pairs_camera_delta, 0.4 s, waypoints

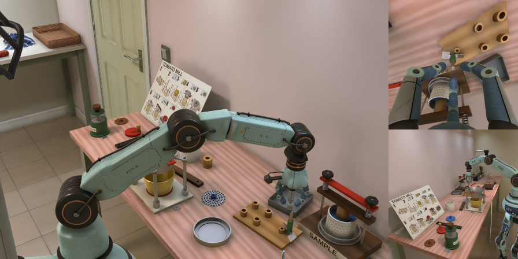R 316 245 1390, 0 87 49, 27 -47 84, 33, tips 0 -24 147, 21 12 147, -21 12 147. Base. Camera 1043, 0 -87 -49

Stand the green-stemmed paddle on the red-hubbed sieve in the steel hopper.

position x=+9 y=+3 z=+3 rotation rx=+0.0 ry=+0.0 rz=-0.2 grip=+1 index index_x=+0 index_y=+0 index_z=+0 middle middle_x=+0 middle_y=+0 middle_z=+0 | base forward=+0 left=+0 turn_left=+0.0
